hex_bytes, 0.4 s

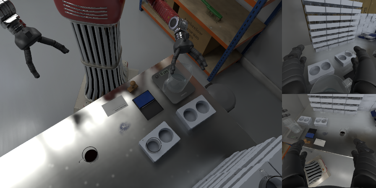R -317 727 491, 60 66 -45, -63 5 -77, 126, tips 18 -74 147, 18 74 147, -18 74 147, -18 -74 147. L 263 828 551, 15 13 -98, -99 6 -15, 126, tips 18 74 147, 18 -74 147, -18 -74 147, -18 74 147. Camera 1098, 5 89 44, 100 -5 0

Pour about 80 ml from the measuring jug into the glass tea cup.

80080080080080080000080080080080080080080080080080080080072287F6B698C8F3805000800800800800800800800800800800800800
